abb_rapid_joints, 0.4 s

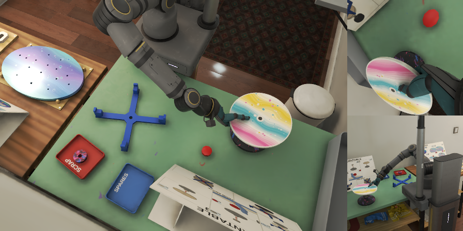R joints 10 67 60 106 16 26 75, 297 433 119, -41 90 12, -5 11 -99, 2, tips 14 38 103, 18 52 105, 4 53 105. Torso joints 577. Base. Camera 759 361 851, -44 -18 -88, -42 91 3
MoveAbsJ [10.1,67.1,59.8,105.5,16.4,26.3,74.5], vmax, fine, tool0;
g_MoveTo 1.6;
Set_thumb [14.0,38.4,103.0];
Set_index [18.3,52.3,104.8];
Set_middle [4.3,52.8,104.6];
Set_torso [576.8];
Set_base [0.0,0.0,0.0];

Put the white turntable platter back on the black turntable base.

MoveAbsJ [9.1,66.6,59.3,105.2,16.3,25.9,75.0], vmax, fine, tool0;
g_MoveTo 0.0;
Set_thumb [18.7,70.3,80.4];
Set_index [16.1,26.3,92.0];
Set_middle [4.2,39.9,99.0];
Set_base [0.0,-0.1,0.0];
